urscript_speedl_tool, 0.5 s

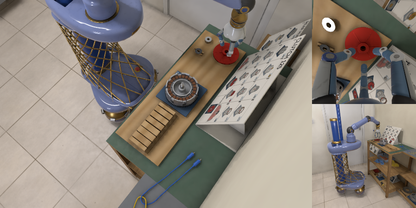R 276 949 700, -1 100 -1, 78 0 -63, 49, tips 0 -32 147, 29 17 147, -28 16 146. Base. Camera 1838, -4 91 41, 100 5 0

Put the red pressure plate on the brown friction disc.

speedl(in_tool([0.010, -0.011, 0.059, 0.00, 0.00, -0.02]), a=5)
rq_move(168)
set_thumb([0.000, 0.000, 0.000])
set_index([0.000, 0.000, 0.000])
set_middle([0.000, 0.000, 0.000])
set_base([0.000, 0.000, 0.000])
